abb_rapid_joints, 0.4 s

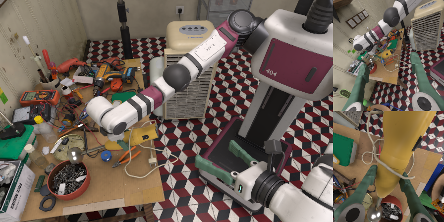R joints 67 24 22 18 -107 33, 534 -362 151, -26 -1 -96, 61 77 -17, 54. L joints 58 9 81 92 -100 -59, 507 -36 351, -25 -91 -33, -91 34 -23, 100. Torso joints 494. Camera 797 35 813, -52 -41 -75, -62 78 0
T_ROB_R: MoveAbsJ [67.2,24.2,22.1,17.5,-106.5,32.6], vmax, fine, tool0;
T_ROB_R: g_MoveTo 53.9;
T_ROB_L: MoveAbsJ [58.1,9.3,81.1,91.8,-100.2,-58.9], vmax, fine, tool0;
T_ROB_L: g_MoveTo 100.0;
Set_torso [494.0];

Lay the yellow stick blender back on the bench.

T_ROB_R: MoveAbsJ [64.5,21.2,26.5,6.6,-108.5,18.6], vmax, fine, tool0;
T_ROB_R: g_MoveTo 45.8;
T_ROB_L: MoveAbsJ [58.0,9.3,81.4,91.9,-100.3,-58.8], vmax, fine, tool0;
